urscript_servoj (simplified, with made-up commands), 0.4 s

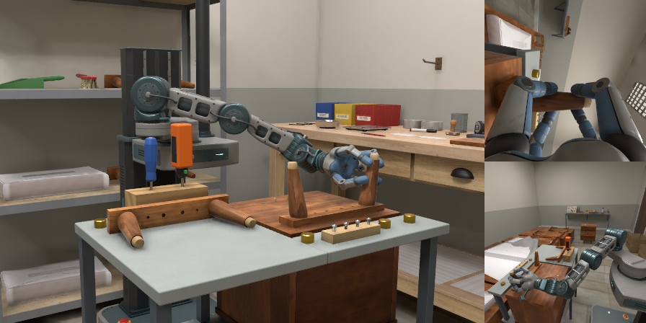R joints 54 -109 98 28 62 -19 65, 745 209 103, 100 -3 0, -2 -56 83, 40, tips 0 -32 155, 27 0 156, 0 28 156, -33 0 156. Torso joints 579. Base. Camera 1638 -777 321, -83 54 -15, 55 84 0
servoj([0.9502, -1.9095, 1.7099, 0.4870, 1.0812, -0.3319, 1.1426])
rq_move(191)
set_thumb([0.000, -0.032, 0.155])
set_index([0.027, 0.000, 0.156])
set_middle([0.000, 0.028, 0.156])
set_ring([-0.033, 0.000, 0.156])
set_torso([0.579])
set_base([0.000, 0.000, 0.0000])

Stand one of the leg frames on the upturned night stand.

servoj([0.9366, -1.8985, 1.7218, 0.4840, 1.0859, -0.3355, 1.1449])
rq_move(215)
set_thumb([0.000, -0.013, 0.147])
set_index([-0.005, 0.002, 0.137])
set_middle([0.002, -0.006, 0.134])
set_ring([0.000, 0.002, 0.137])
set_base([0.000, 0.000, -0.0005])
